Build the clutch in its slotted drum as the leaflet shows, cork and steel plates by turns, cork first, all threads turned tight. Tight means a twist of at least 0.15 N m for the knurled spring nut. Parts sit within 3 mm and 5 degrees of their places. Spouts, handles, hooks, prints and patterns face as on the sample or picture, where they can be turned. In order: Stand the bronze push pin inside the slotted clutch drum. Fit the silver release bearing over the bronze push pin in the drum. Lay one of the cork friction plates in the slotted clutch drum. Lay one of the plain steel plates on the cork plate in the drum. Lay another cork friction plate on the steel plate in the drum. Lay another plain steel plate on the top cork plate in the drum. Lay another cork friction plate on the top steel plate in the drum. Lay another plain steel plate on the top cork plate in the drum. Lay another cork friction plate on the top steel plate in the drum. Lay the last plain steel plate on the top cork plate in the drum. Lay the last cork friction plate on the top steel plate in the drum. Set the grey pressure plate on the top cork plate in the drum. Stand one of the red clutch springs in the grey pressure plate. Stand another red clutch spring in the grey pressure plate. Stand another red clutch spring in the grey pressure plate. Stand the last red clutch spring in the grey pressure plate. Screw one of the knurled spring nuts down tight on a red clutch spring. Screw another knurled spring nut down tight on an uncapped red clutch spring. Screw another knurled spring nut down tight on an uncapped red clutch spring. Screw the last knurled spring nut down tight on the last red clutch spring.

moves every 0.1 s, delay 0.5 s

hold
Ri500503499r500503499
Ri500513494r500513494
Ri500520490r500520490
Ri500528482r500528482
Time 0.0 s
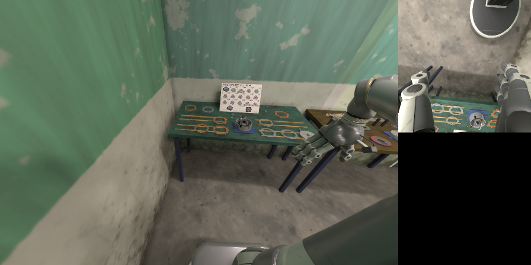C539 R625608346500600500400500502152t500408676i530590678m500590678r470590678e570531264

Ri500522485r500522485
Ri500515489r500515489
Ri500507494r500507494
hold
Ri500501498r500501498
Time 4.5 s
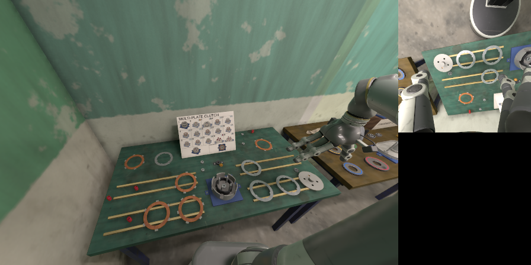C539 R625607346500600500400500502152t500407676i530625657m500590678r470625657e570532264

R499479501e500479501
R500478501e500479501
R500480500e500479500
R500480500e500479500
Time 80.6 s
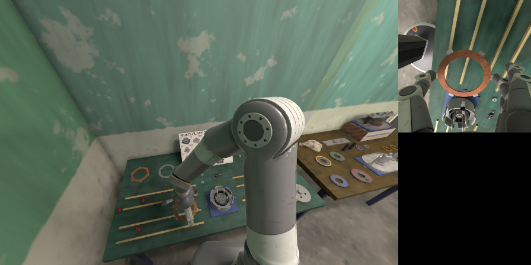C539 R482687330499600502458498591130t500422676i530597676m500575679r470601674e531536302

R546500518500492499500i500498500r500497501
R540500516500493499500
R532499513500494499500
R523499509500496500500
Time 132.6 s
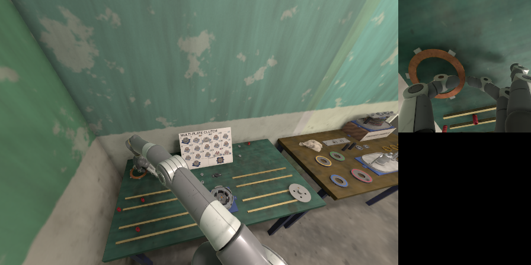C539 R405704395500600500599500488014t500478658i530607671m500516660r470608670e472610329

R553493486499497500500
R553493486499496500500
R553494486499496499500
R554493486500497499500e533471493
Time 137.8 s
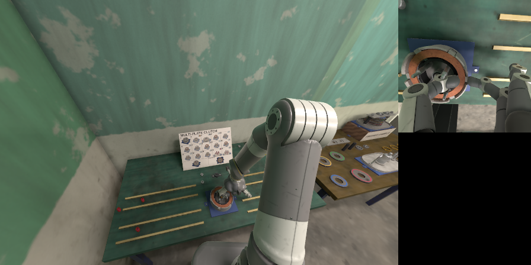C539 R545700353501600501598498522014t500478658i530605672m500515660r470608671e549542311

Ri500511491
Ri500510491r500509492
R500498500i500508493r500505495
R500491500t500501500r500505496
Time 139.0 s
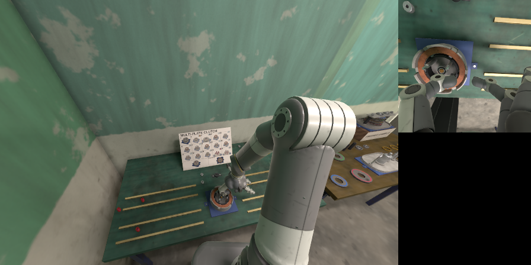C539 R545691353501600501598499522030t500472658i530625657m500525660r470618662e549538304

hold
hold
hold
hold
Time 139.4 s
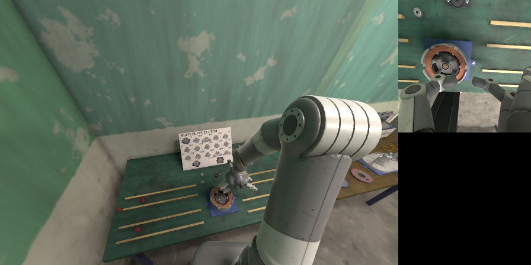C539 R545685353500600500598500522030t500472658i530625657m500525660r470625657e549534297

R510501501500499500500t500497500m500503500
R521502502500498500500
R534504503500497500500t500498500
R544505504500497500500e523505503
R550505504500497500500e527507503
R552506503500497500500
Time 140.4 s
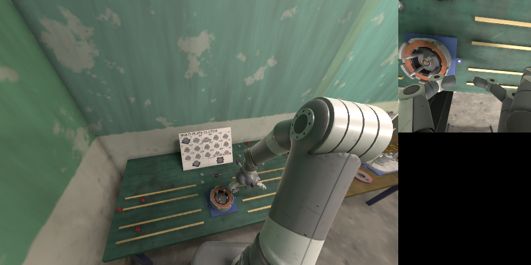C539 R562687354500600500597500526035t500470658i530625657m500528660r470625657e556536299

R552506504500497499500
R552506504500496499500e529515500
R552505504500496500500
R552505504500496500500
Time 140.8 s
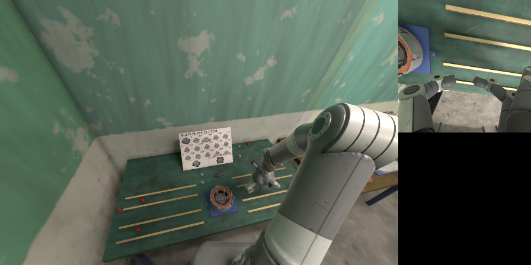C539 R584690356499600500595501532035t500470658i530625657m500528660r470625657e568540300

R551506504500496499500
R551506504501497499500
R551506505501497499500
R551506504500496499500
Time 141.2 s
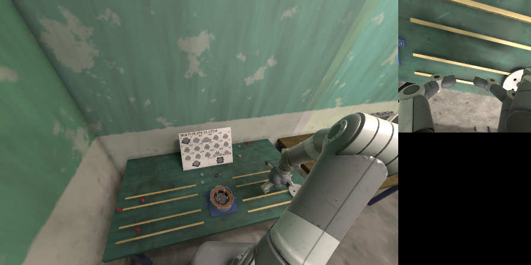C539 R608692358500600500593501537035t500470658i530625657m500528660r470625657e580546301

R549505504500496499500
R545504504501497500500e523523498
R537504503501498500500e520520498
R528504502500498499500e513516500
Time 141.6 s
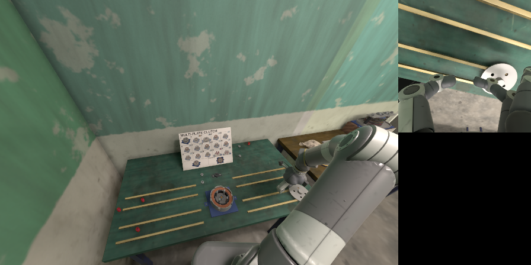C539 R631695360499600500591501542035t500470658i530625657m500528660r470625657e592555301

R519502502
R511501501
R505500500
hold
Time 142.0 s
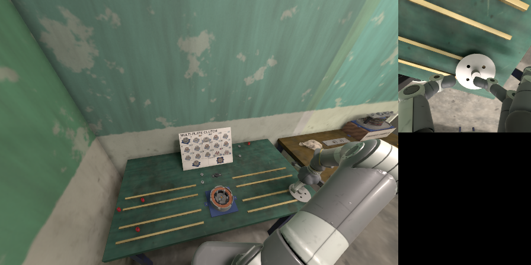C539 R651697362499600500588501547035t500470658i530625657m500528660r470625656e603565302

hold
hold
hold
hold
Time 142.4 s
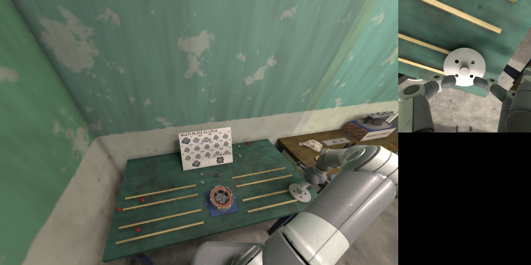C539 R659698363500600500587501549035t500470658i530625657m500528660r470625656e607571302

hold
R500507500
R500514500500499500500
R500520500
R500521500
R500518500
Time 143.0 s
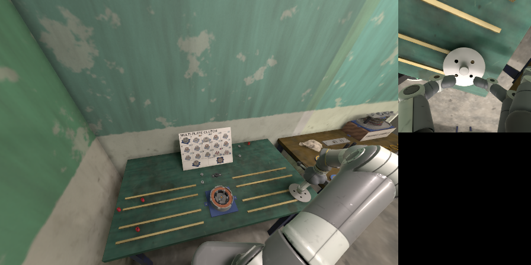C539 R659698363500600500587500549035t500470658i530625657m500528660r470625656e607570302

R500513500
R499509500
R500505500
R500503500
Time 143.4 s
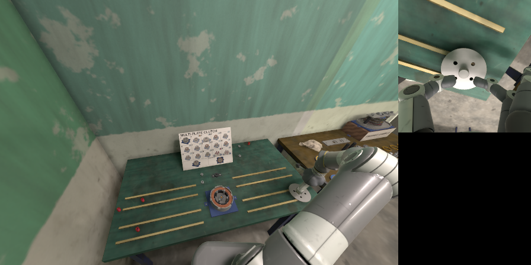C539 R659703363500600500587500549035t500470658i530625657m500528660r470625656e608574304

hold
hold
Rt500505500m500496500
Rt500506500m500495500
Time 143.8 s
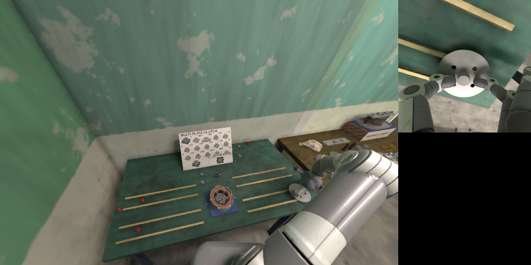C539 R659710363500600500587500549035t500470658i530625657m500528660r470625656e610578305

hold
Rt500502499m500496499r500499501
Rt500508496i500496503m500486493r500494505
Rt500514492i500493506m500476486r500493506
Rt500516491i500493506m500474484r500492506
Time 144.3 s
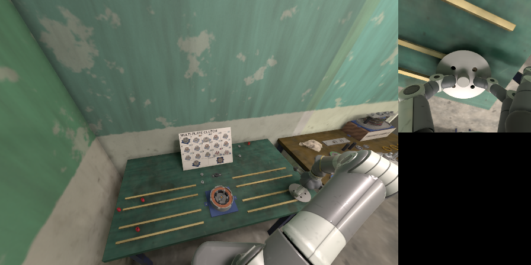C539 R659710363500600500587500549033t500471658i530625657m500528660r470625656e610578305

Rt500518490i500492506m500473484r500492506
R500498500t500518491i500492506r500492506
R499495500i500492506r500492505
R496490499i500492505m500472484r500492505
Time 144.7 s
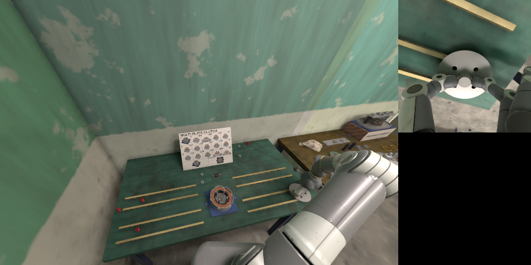C539 R659710363500600500587500549023t500475657i530624658m500522659r470624658e610578305

R487485498500501500500i500492505r500492505
R476482498500502500500i500493504r500492505
R463484497500503500500i500492504r500492505
R454487496500503500500r500491504
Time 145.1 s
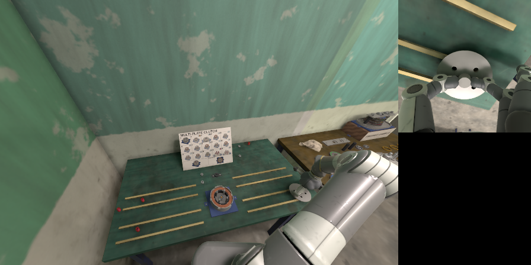C539 R659710363500600500587500549020t500477656i530613666m500521658r470613666e610577305

R449489495500503500500i500494503r500493503
R448489495500503501500i500494503r500495502e477473496
R448489495500503501500e477476496
R449488494500504501500e474477497
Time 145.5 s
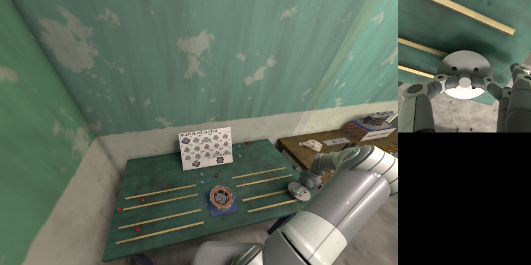C539 R653705362500600500588500548020t500478656i530605671m500521659r470604671e606571304

R448488495499504501500e472479498
R448489496499503500500e472480498
R448490495500503500500
R449489495500503501500
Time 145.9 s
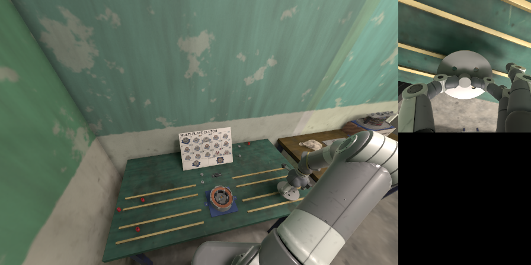C539 R632700360500600500590499544020t500478656i530598675m500521659r470596675e595558303

R449490495499503501500
R448492495499504501500
R448493495500504501500
R448493495500503501500
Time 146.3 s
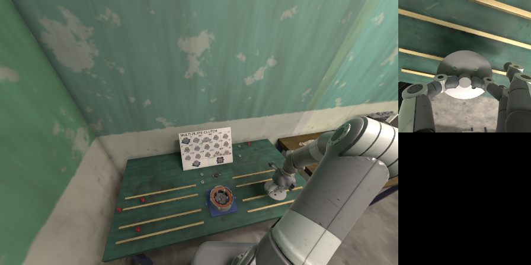C539 R609695358501600500592499539020t500478656i530595676m500521659r470595676e583548302

R448494495500503500500
R447496495500503500500
R447497495499503501500
R448498495499504501500e481496499
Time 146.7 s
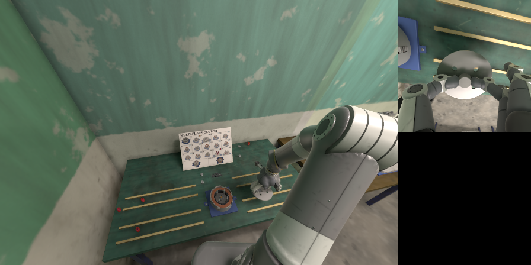C539 R586691355500600500594500534020t500478656i530595676m500521659r470595676e570541300

R451499496500503501500
R454499495500503501500
R462499496
R471500497500502500500
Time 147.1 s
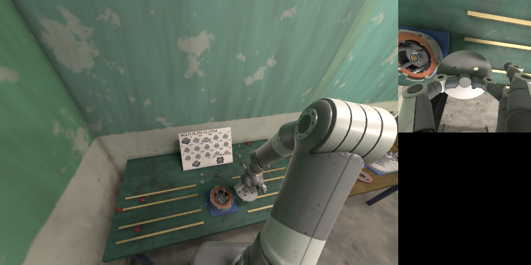C539 R560688352501600500596499528020t500478656i530595676m500521659r470595676e554536299

R481500498
R488500499
R494500500
R499500500500500501500
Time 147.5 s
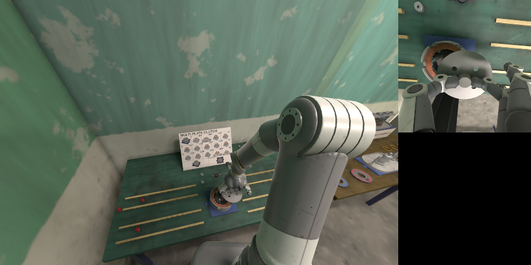C539 R541688351500600500597500523020t500478656i530595676m500521659r470595676e548535299

R500499500
hold
hold
hold
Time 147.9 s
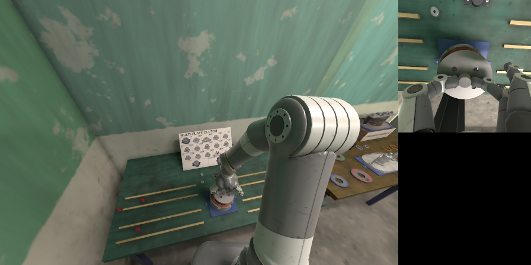C539 R532688349501600500598499522020t500478656i530595676m500521659r470595676e543535299

R501500500
hold
hold
hold
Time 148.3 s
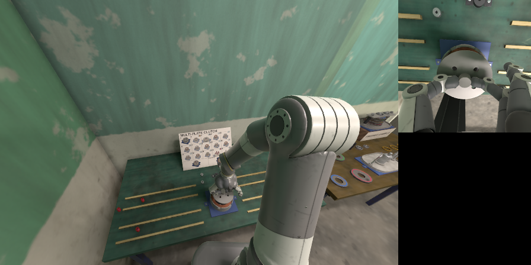C539 R531688350500600500598500522020t500478656i530595676m500521659r470595676e543535299

R499502500500500499500
R498505500501500498500
R498507501
R499509500
R501510500
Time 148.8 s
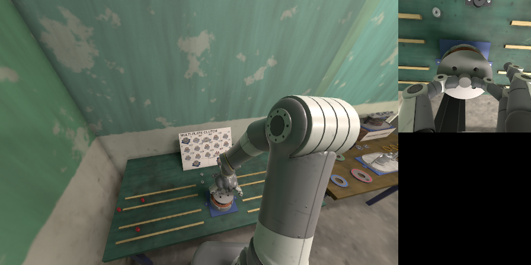C539 R531688349500600500598500522020t500478656i530595676m500521659r470595676e544535299

R501510500
R500509500
R500510500
R500510500
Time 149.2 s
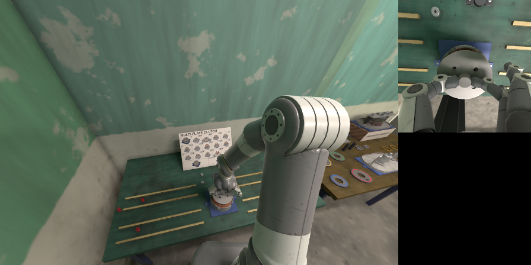C539 R531690350502600501598498522020t500478656i530595676m500521659r470595676e542535301

R500510500
R500509500
R500507500
hold
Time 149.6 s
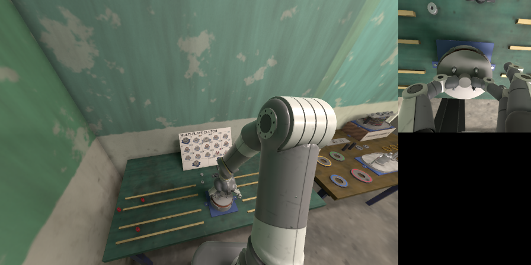C539 R531695350501600501598498522020t500478656i530595676m500521659r470595676e542538305

hold
hold
R500500500t500509496m500484492
Rt500499500m500499500
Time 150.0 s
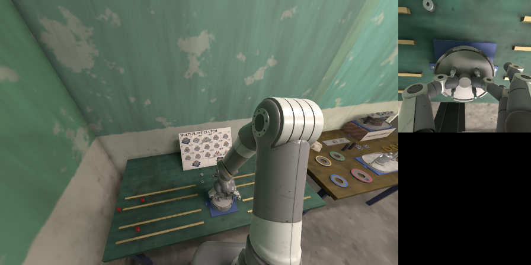C539 R531699350501600501598498522020t500478656i530595676m500521659r470595676e541540309

Rt500498500m500501500
Rt500497500m500502500
Rt500497500m500503500
Rt500497500
Rt500497500m500502500
Rt500498500
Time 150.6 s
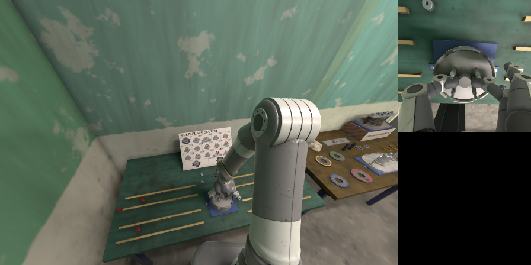C539 R531700350501600501598498522022t500476657i530595676m500522659r470595676e541541310

Rt500499500
Ri500502499r500502499
R500494500
R500484500i500504498r500504498
R496473500500499500500i500515491m500501500r500514493
R488464500t500499501i500517490r500517491
R473469500500498500500i500516490r500516490
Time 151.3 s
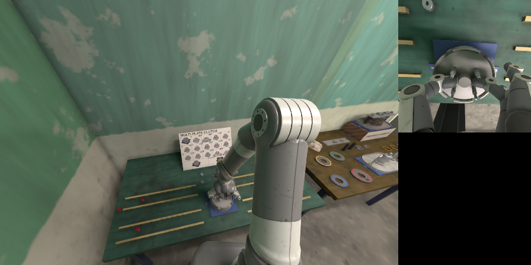C539 R531700350501600501598498522030t500472657i530595676m500525659r470595676e541541310

R457484500499497500500i500513491r500516489e489496492
R447497501499497500500i500511492r500512491
R444501501499497500500i500509493r500509493
R444502500500496501500
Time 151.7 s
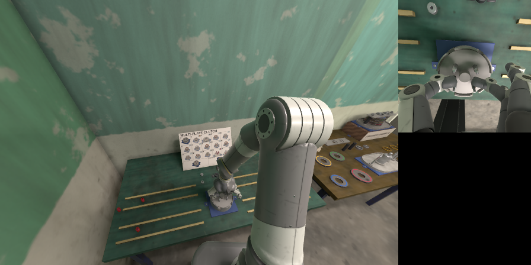C539 R530693350502600501598498522031t500472657i530600674m500526659r470600674e541537304

R445504500500496501500
R446506500500497501500
R446507500500497501500i500501499
R446508500500496501500
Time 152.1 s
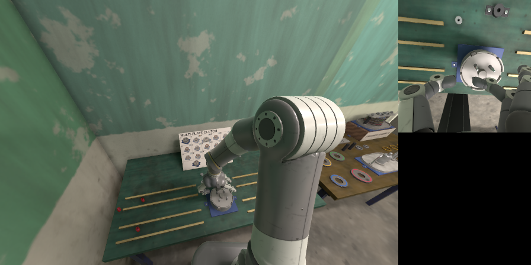C539 R513685350502600501597498525032t500471657i530619662m500526660r470621660e536534298

R446509500500496501500e475515517
R446509500500497501500e475517516
R446509500500497501500
R446509500500497501500
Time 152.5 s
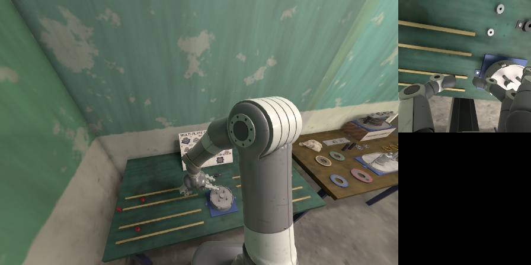C539 R489686349502600501595498530032t500471657i530624658m500526660r470624657e525538304

R446509500500497501500
R446510500500496501500
R447510500501496501500
R448509501501497501500e471524507
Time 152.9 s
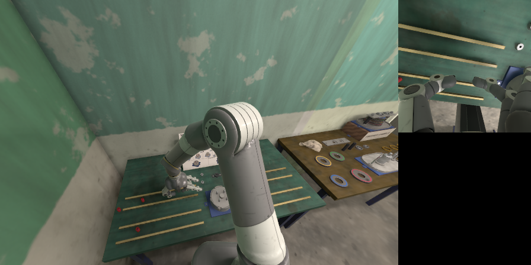C539 R465690349501600500594499535032t500471657i530625657m500526660r470624657e513545311

R450508500500497501500e473525507
R456508500500497501500e475523504
R464507500e480520502
R475504500501499501500
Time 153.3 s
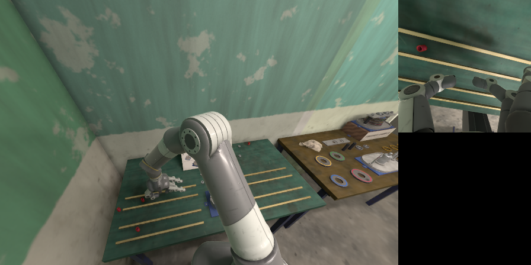C539 R441694349501600500592499540032t500471657i530625657m500526660r470624657e499554315

R484502500500499501500
R491501500500499501500
hold
hold
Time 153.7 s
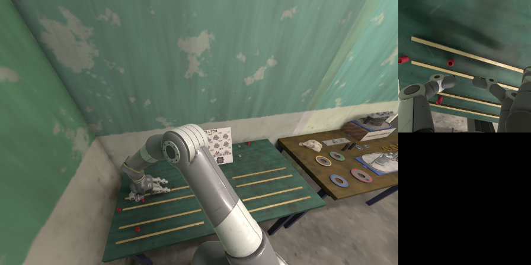C539 R419698349501600500590499544032t500471657i530625657m500526660r470624657e487565317

hold
hold
hold
hold
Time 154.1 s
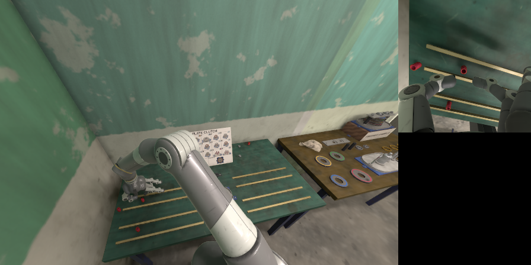C539 R411700349500600500589500546032t500471658i530625657m500526660r470624657e482570318

hold
R500506500t500502500i500499501m500498500
R500514500t500505498i500495504m500492497r500498502
R501520500t500503499i500499501m500497499r500499500
R501521500t500506498i500495504m500491497r500497503
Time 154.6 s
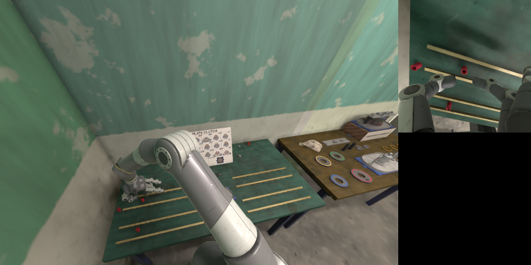C539 R411700349500600500589500546032t500471658i530625657m500526660r470624657e482570318

R501518499t500499501i500503498m500504502r500502498
R500513499r500505496
R500509500r500504496
R500506500t500498501
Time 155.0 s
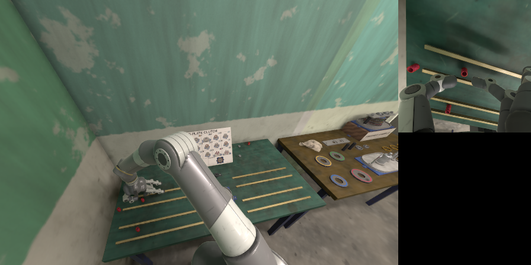C539 R411704349500600500589500546026t500473657i530622659m500522658r470624658e481572318

hold
Rr500503497
Rr500503497
hold
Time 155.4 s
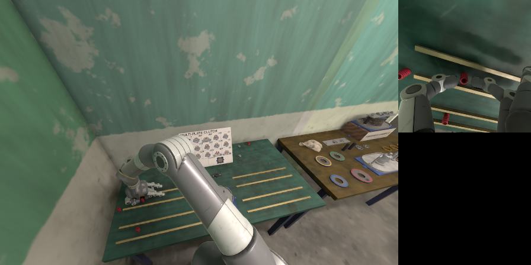C539 R411711349500600500589500546027t500474657i530624657m500524659r470625657e479576320

Rt500505500m500496500
Rm500495500
Rt500505500
Rt500504500m500495500
Rm500495500
Rt500503500m500495500
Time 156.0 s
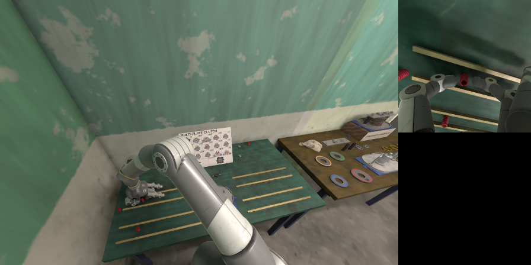C539 R411712349500600500589500546030t500472658i530625657m500525660r470621660e478577320

Rt500503500m500495500
Rt500499500m500500501
Rt500500499i500499501m500498499r500503497
Rt500502498i500495504m500495497r500499500
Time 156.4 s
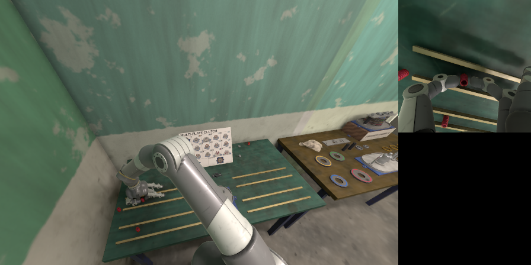C539 R411712349500600500589500546020t500477658i530625657m500520660r470621661e478577320

Rt500504497i500492506m500493496r500495504
Ri500493506r500494505
R501499500t500505498i500492506m500493497r500495504
R501495500i500492506r500496503
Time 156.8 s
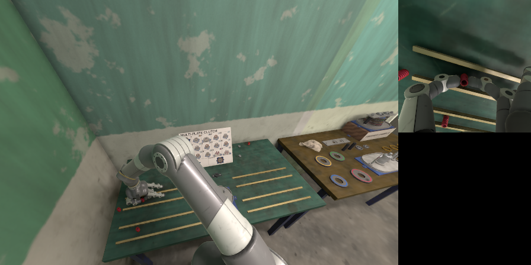C539 R411712349500600500589500546014t500479659i530625657m500516660r470621661e478577320

R503490500500499500500i500492506
R512485501500498500500i500492505r500497502
R524483502500496500500i500492505
R537484502500493500500
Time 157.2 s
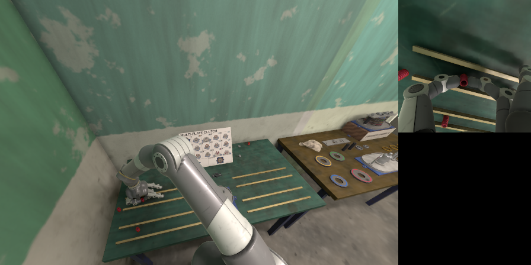C539 R411712349500600500589500546012t500479657i530618663m500515659r470613667e478577320

R547486502500491499500i500494504r500499500e532474503
R552487503500491499500
R552487503500491500500r500497501
R551487503500491499500i500500499r500494503
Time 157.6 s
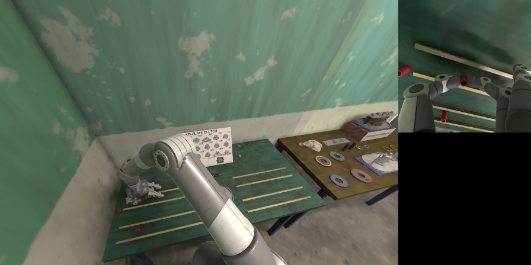C539 R413708349500600500588500547012t500480657i530609669m500515659r470609669e481573319

R551488503500491499500i500502499r500493504
R551488503500491499500i500501499r500493504
R552488503500491499500i500498501r500494503
R552488502499491499500i500499500e536483494
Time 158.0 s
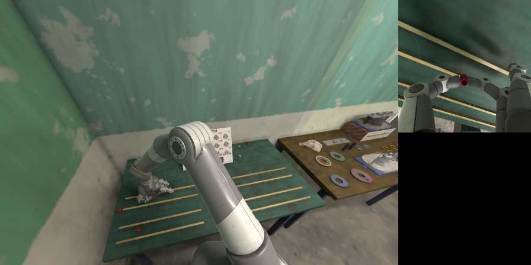C539 R432702350500600501582499558012t500480657i530602674m500515659r470607670e494562320

R552488502499491499500i500498501e536485493
R552489502500492499500i500498501r500498501e533485489
R552490500500493499500e530486487
R552492498500494499500e528487486
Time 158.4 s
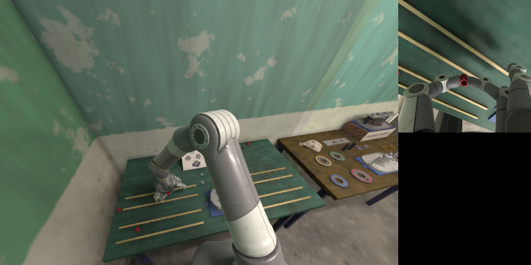C539 R455697352500600502573499568012t500480657i530603673m500515659r470600674e508552318

R552493497500495499500e527488484
R552494495500496499500
R552495494500497499500
R552497493500498499500
